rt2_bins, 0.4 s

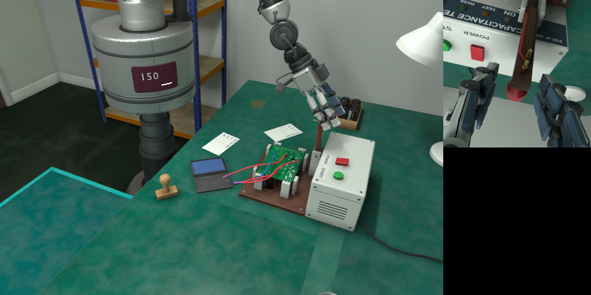R 547 415 221, 45 43 -79, -70 71 -1, 56. Camera 1214 -149 695, -77 28 -58, 34 94 0

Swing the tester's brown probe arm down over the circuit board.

0 128 129 127 129 127 126 215
